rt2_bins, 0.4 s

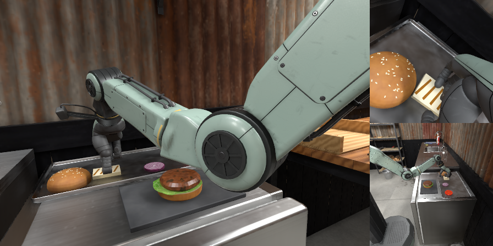R 736 208 16, -12 1 -99, 99 -10 -12, 31, tips 22 23 128, 21 96 131, 8 52 90, -13 48 80. Camera 140 284 240, 86 -49 -16, -50 -86 -4

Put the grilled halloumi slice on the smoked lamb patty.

0 131 127 131 125 102 128 185 128 128 128 129 122 127 128 128 128 128 128 128
